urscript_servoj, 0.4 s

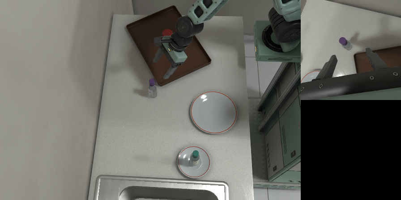R joints -11 19 4 127 63 8 103, 687 33 159, 45 27 -85, 52 -85 0, 76. Torso joints 749. Camera 626 683 1285, 8 -41 -91, -100 -6 -6
servoj([-0.1859, 0.3247, 0.0738, 2.2232, 1.0946, 0.1444, 1.7900])
rq_move(80)
set_torso([0.749])

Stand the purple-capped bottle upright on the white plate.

servoj([-0.3014, 0.3371, 0.0053, 2.1976, 1.0417, 0.1435, 1.8963])
